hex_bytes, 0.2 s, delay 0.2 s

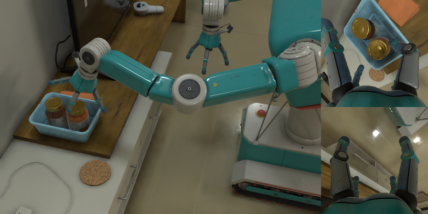R 183 922 1219, 0 100 0, -25 0 -97, 126, tips 0 -73 123, 72 0 123, 0 72 123, -72 0 123. L -260 884 958, -39 92 9, 26 1 97, 84, tips 0 49 123, 95 0 110, 0 -49 123, -95 0 110. Camera 1440, 1 69 72, 100 -1 0

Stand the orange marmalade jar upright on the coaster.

8008008008008008000008008008008008008008008008008008008007CC81A8E680080080054E800800800800800800800800800800800800
